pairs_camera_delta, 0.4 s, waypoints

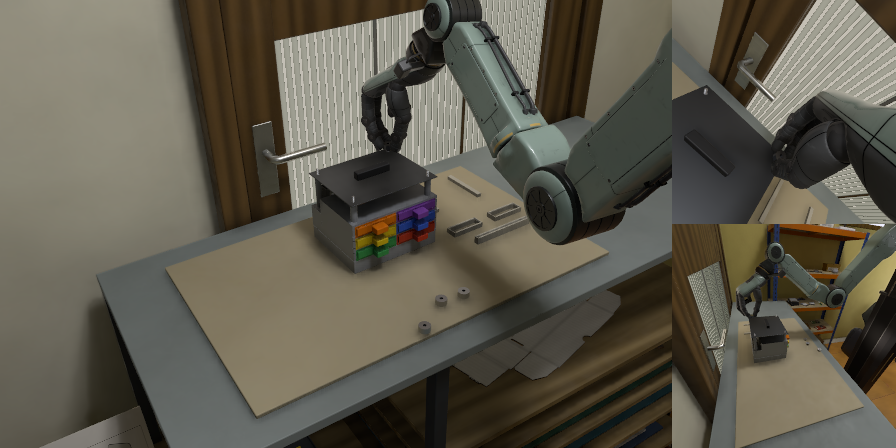R 94 -149 1154, 7 86 51, -66 -35 67, 8, tips 19 41 148, 31 68 149, 8 68 149, -13 52 67. Base. Camera 654, -6 -85 -53

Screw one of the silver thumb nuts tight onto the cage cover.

position x=+0 y=-1 z=-1 rotation rx=+1.0 ry=+12.1 rz=+7.2 grip=-7 thumb thumb_x=+2 thumb_y=+12 thumb_z=-3 index index_x=-2 index_y=-6 index_z=-2 middle middle_x=+0 middle_y=-4 middle_z=-2 ring ring_x=+0 ring_y=+0 ring_z=+0 | base forward=+0 left=+0 turn_left=+0.0
